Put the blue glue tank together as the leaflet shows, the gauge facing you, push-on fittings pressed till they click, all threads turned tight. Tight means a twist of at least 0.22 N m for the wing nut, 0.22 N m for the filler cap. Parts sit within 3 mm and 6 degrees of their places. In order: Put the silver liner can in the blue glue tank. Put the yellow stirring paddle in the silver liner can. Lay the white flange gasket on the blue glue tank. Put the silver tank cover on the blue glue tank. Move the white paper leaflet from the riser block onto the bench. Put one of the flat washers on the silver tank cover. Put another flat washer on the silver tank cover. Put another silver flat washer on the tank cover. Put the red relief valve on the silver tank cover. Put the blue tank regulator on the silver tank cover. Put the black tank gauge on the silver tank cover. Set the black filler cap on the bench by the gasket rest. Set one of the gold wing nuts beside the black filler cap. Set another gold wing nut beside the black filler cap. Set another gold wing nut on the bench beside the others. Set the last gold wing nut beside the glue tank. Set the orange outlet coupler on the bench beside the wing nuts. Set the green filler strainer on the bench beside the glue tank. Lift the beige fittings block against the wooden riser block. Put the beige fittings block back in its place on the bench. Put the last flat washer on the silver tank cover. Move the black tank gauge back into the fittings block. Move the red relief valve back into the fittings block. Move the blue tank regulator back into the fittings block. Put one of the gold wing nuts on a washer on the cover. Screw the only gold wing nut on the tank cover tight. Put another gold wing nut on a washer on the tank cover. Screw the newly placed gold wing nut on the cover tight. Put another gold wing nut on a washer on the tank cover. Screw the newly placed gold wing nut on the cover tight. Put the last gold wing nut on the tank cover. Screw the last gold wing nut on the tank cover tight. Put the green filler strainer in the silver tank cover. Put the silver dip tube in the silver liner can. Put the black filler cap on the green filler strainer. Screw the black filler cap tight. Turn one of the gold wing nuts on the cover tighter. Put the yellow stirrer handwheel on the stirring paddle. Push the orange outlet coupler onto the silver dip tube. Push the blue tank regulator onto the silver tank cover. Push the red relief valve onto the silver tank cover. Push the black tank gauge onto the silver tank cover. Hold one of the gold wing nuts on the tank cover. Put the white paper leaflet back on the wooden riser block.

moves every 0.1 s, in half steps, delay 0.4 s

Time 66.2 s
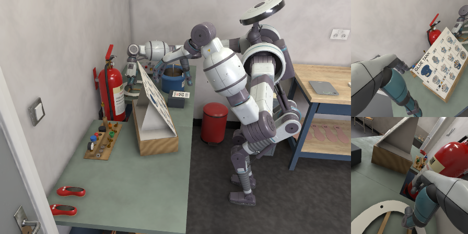C535 R432732686501600496488496401029t524524633i525592635m509554593e541681740 L502634523500600500597500475119t521514652i530370654m506370654e591667483

hold
R500500498
hold
hold
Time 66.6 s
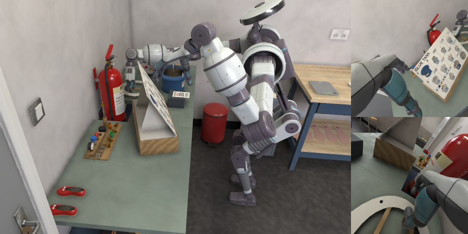C535 R431738686500600496490497401029t524524633i525592635m509554593e538682732 L502634523500600500597501475119t521514652i530370654m506370654e591667483

R498500500
hold
hold
hold
R500500500
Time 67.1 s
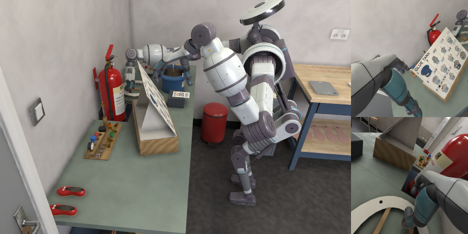C535 R431738686500600497491497400029t524524633i525592635m509554593e538682732 L502634523500600500597501475119t521514652i530370654m506370654e591667483

R500512500
R500534500
R500548500500498502500
R498544500
